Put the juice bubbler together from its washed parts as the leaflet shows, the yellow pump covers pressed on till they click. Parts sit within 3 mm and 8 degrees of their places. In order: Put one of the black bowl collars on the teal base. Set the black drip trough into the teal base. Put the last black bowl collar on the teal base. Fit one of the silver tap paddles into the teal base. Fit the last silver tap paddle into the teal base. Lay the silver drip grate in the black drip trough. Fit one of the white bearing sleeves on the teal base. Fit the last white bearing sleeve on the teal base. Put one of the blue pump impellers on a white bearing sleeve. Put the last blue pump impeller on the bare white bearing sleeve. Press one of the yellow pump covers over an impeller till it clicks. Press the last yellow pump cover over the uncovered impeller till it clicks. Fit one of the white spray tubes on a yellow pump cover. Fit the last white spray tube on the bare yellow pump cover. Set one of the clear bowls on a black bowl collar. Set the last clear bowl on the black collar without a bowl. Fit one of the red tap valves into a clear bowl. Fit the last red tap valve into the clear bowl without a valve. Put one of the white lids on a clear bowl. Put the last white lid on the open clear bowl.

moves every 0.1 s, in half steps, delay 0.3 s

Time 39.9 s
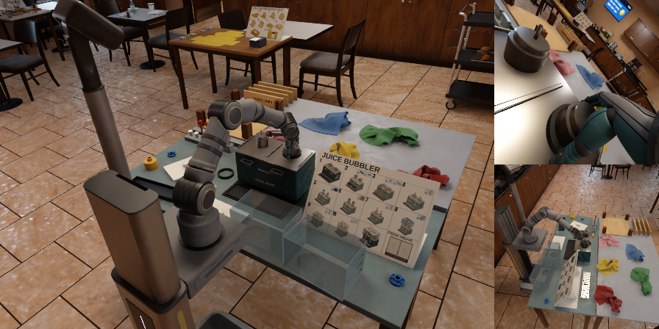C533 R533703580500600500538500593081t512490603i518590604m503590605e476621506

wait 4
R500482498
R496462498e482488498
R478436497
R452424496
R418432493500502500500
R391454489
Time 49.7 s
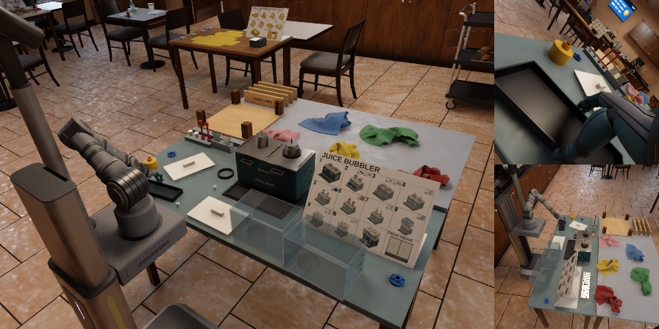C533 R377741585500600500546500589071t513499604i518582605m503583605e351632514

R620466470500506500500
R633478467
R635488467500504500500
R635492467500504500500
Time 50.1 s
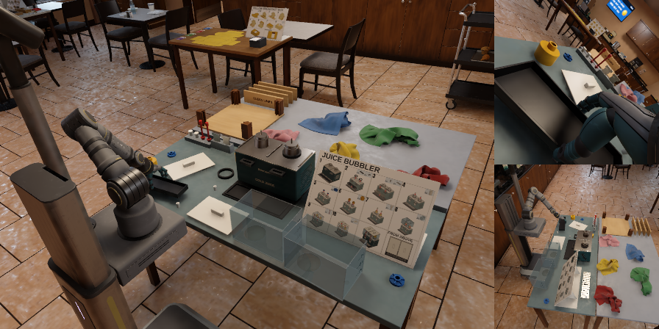C533 R388734582500600500547500588071t513499604i518582605m503583605e363622516

R635494467500506500500
R635494465
R635494465500506502500
R635494465
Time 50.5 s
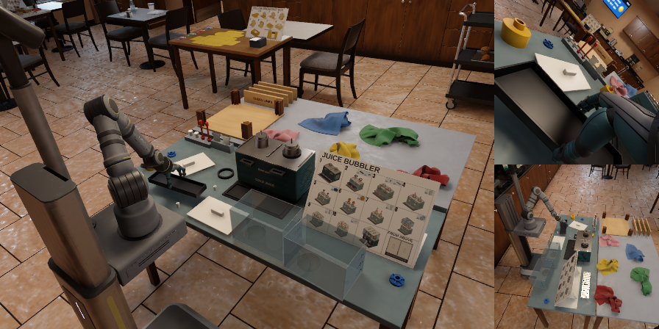C533 R411732577500600501550499587071t513499604i518582605m503583605e383616521

R637494468500506500500
R637494466
R637494466500506500500
R637494466
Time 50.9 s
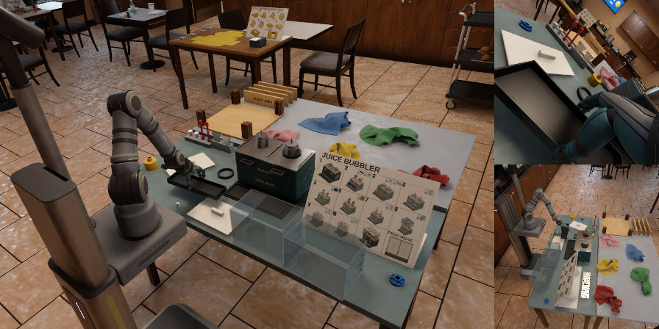C533 R434731571499600500552500585071t513499604i518582605m503583605e402614521

R637494466500504500500e592512468
R635496465500504500500
R635498465500506500500
R631500467
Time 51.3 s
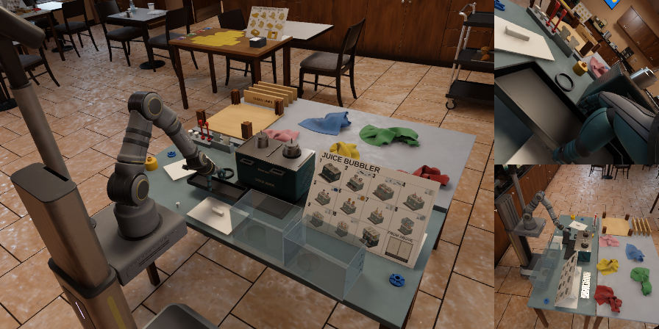C533 R457730566499600500554500584071t513499604i518582605m503583605e419615516

R624504470500504500500
R603512476500504498500
R581518481
R550520490
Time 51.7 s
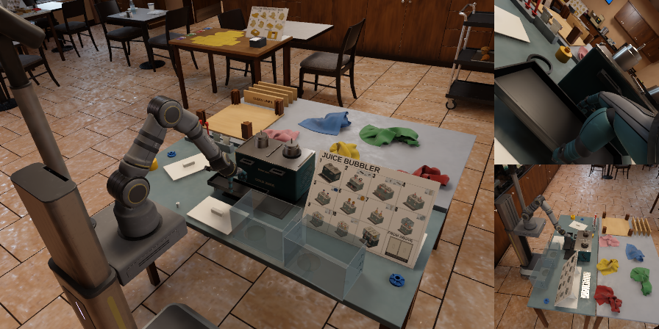C533 R479730560499600500557500582071t513499604i518582605m503583605e434620508

R529520495
R514516498
R506512499
hold
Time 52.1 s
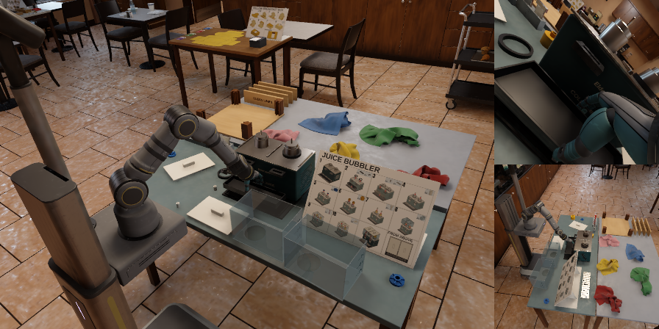C533 R492733557500600500558500581071t513499604i518582605m503583605e442625504

R500502500
hold
hold
hold
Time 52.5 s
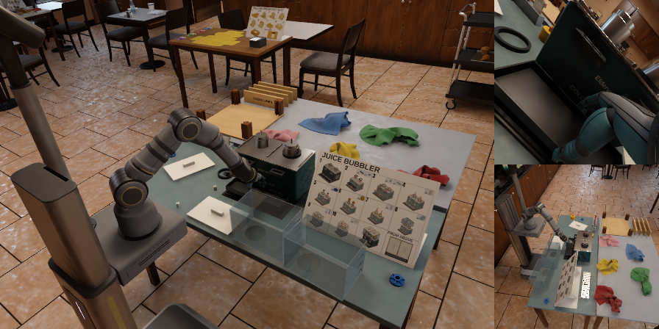C533 R493736557500600500558500582071t513499604i518582605m503583605e443626505

Rt500516500
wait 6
R498498500
hold
hold
hold
R496504500497500506500e507504493
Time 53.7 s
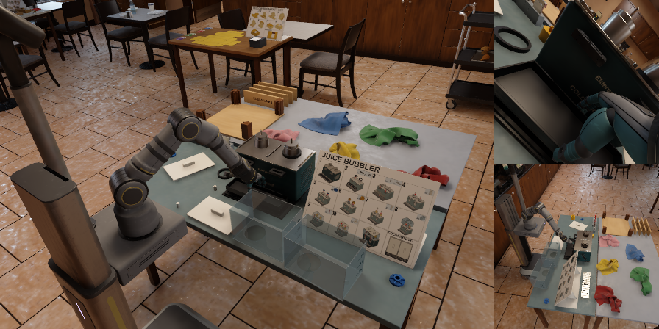C533 R493736557500600500558500582071t513499604i518582605m503583605e443626505

R498506502493500509500e512508487
R500506502491500509500
R502506502491502509500e496508518
R498510500
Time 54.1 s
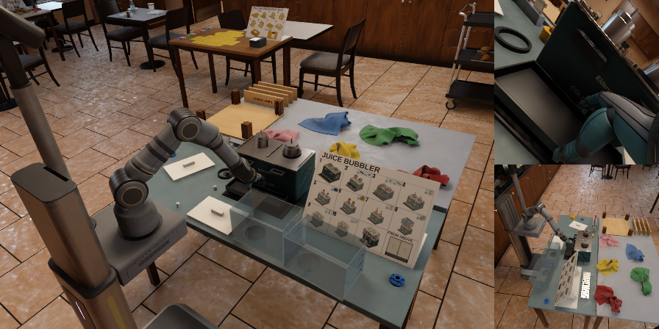C533 R493736557499600499558501582071t513499604i518582605m503583605e444627504

R500512500
R504510498498500502500
R508504501
R508500501500500500500
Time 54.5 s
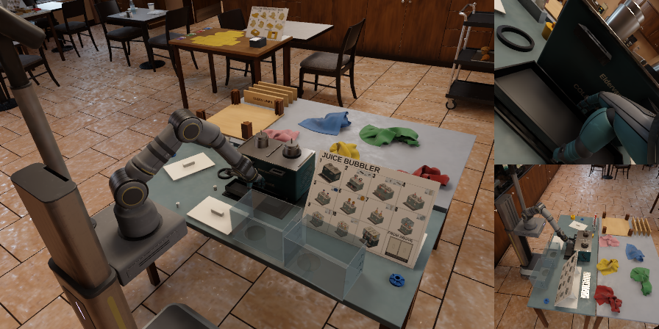C533 R492738557494600495558508581071t513499604i518582605m503583605e444628506

R508502501502500498500
R502510498505500495500
R498512498505500493500
R489518495505498495500
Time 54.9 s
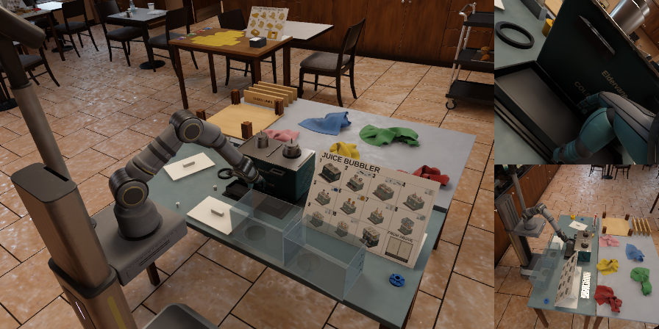C533 R493739557493600494558509581071t513499604i518582605m503583605e444629507

R494504497507498493500e566562365
R498500498507500493500
R502496500
R500496500502500496500
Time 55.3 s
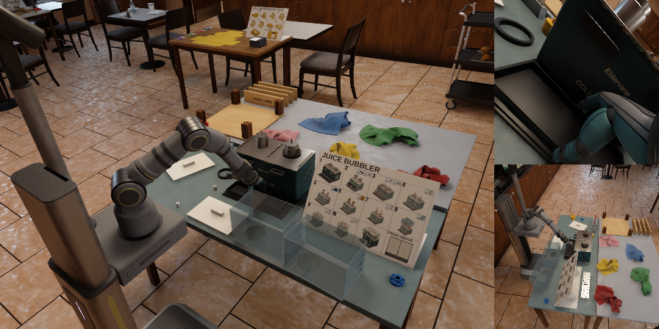C533 R493741557497600497558504582071t512499604i518583605m503583605e454635491

Rt500511501i499491502m501495501
R498500500t500504500i500497500m500498500
Rt500499500i500501500m500501500
Rt500499500i500502500m500502500
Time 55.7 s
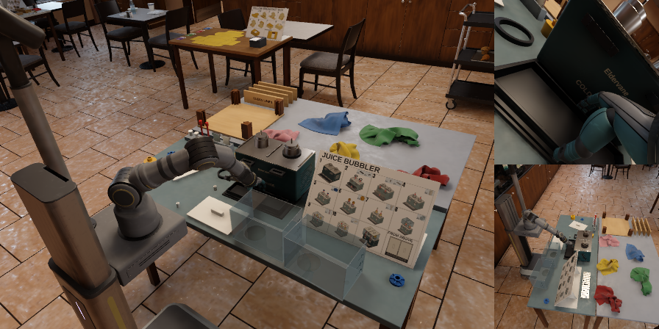C533 R493741557500600499558500581071t512499604i518583605m503583605e457640482

Rt500498500i500502500m500502500
Rt500498500i500502500m500503500
Rt500494500i500504499m500505500
Rt500493499i500504499m500504500
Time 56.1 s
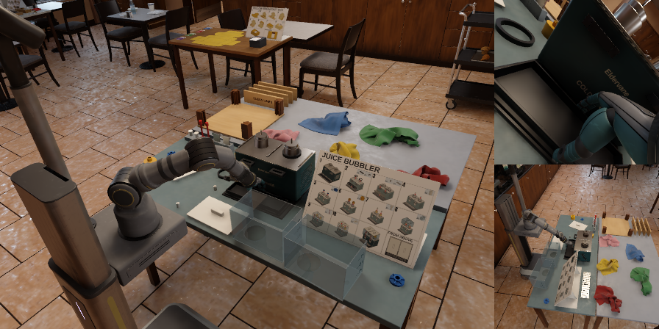C533 R493741557500600499558500581075t512497604i518585605m504585605e457640482

Ri500502500
Rm500499500
Rt501500500m500499500
hold
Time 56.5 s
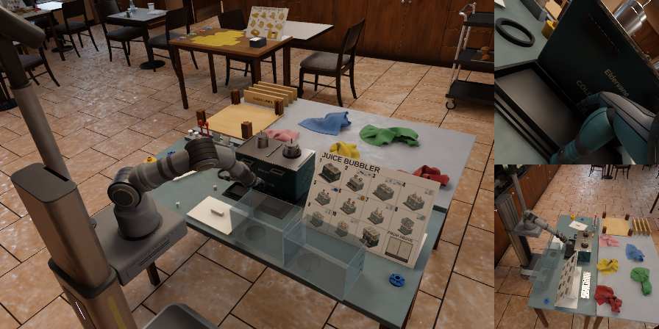C533 R493741557500600499558500581081t512491603i518590604m503589605e457640482

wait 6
R498482500t500499500m500501500
R492464499500498500500
R466446498500490500500
R436440497502480500500
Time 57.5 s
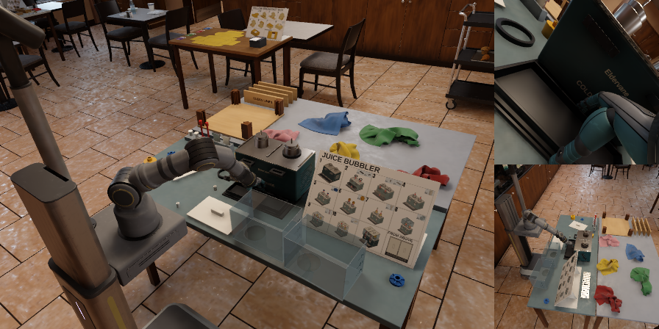C533 R493741557500600499558500581081t513491603i518588605m503589605e457640482

R404440495502470502500
R385442499500466502500
R380444514500464502500
R385446535500464502500
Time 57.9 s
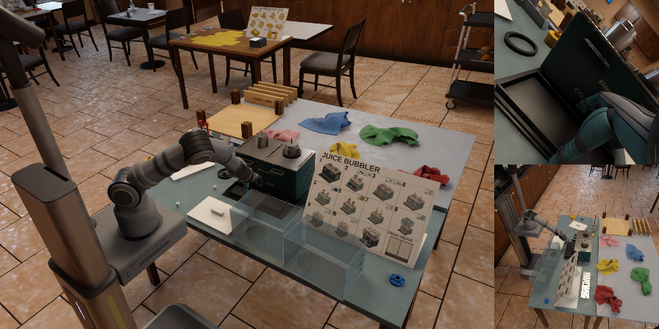C533 R487732557501600500552500585081t513490603i518588605m503589605e452630480

R409452554500466502500
R432456567500470502500
R455456573500474500500
R468460569500478500500
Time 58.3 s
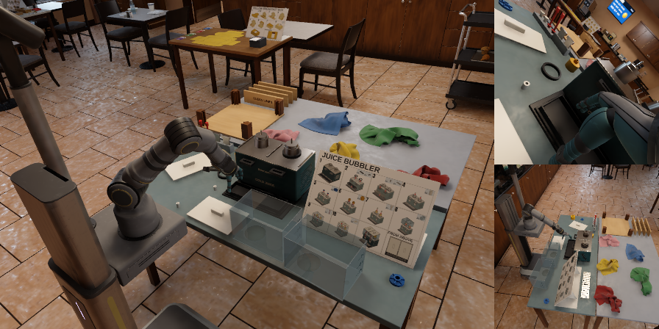C533 R467722559500600500534500594081t513490603i518588605m503589605e441617485

R477468558500482500500
R485478543500486500500
R491486529
R496492520500494500500
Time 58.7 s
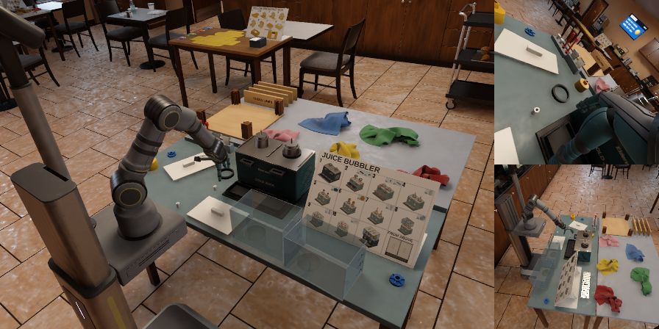C533 R459716571500600500519500598081t513490603i518588605m503589605e428611501

R499496512
R499498508
R500498502
hold
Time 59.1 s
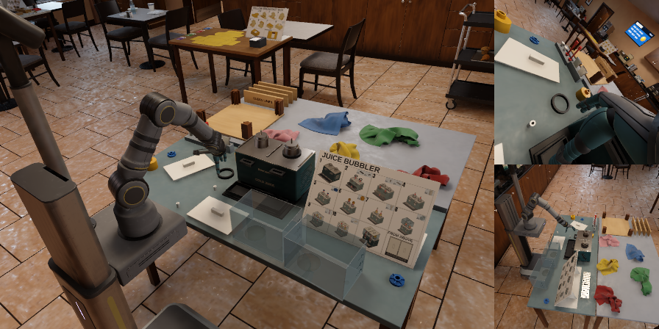C533 R457713576500600500514500599081t513490603i518588605m503589605e426611503

hold
hold
B502502500
B510508500
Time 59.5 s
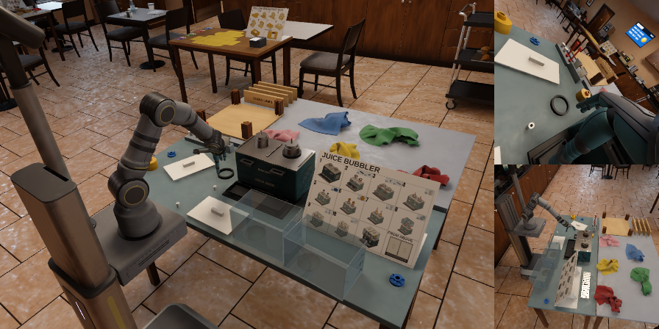C533 R457713577500600500513500599081t513490603i518588605m503589605e426611504

B523517500
B536526500
B543531501
B545533501
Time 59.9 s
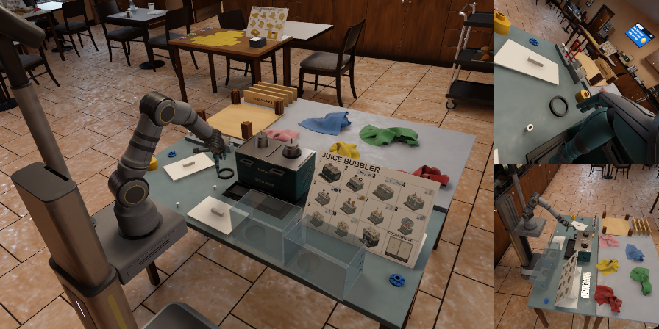C533 R457712581500600501513499599081t513490603i518588605m503589605e426611508

B541530500
B532524500
B519514500
hold
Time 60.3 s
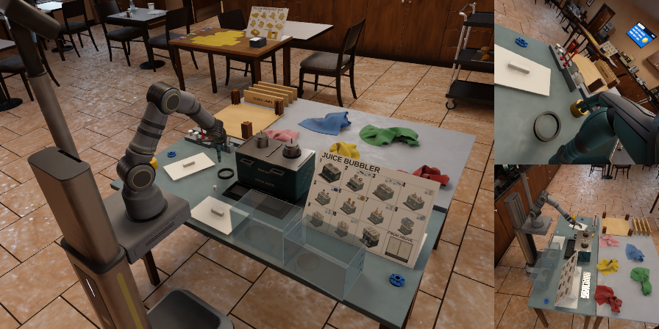C533 R457713603500600500513500599081t513490603i518588605m503589605e426611530

hold
hold
hold
hold
